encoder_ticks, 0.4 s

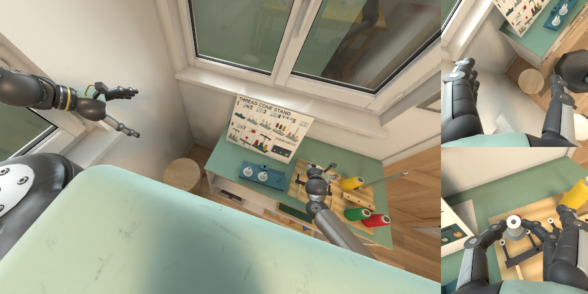R joints -1 40 -40 100 39 -49 133, 551 -362 124, 74 -34 -58, -43 -90 -1, 21, tips 0 -21 145, 23 77 145, 0 18 146, -23 79 144. L joints 84 126 -75 138 -53 22 138, 354 422 463, 56 -36 -75, -80 -49 -36, 126, tips 0 76 145, 23 -74 147, 0 -74 147, -23 -74 147. Torso joints 846. Base. Camera 116 23 836, 48 16 -86, 32 -95 0
2035,2500,1589,3186,2491,1489,3564,21,0,-21,145,23,77,145,0,18,146,-23,79,144,3008,3485,1198,3613,1442,2296,3615,126,0,76,145,23,-74,147,0,-74,147,-23,-74,147,846,0,0,2048

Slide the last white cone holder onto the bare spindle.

1993,2536,1518,3313,2511,1527,3482,6,0,-11,142,23,77,145,0,4,141,-23,78,145,3008,3484,1198,3613,1442,2296,3615,126,0,76,145,23,-74,147,0,-74,147,-23,-74,147,846,0,0,2048
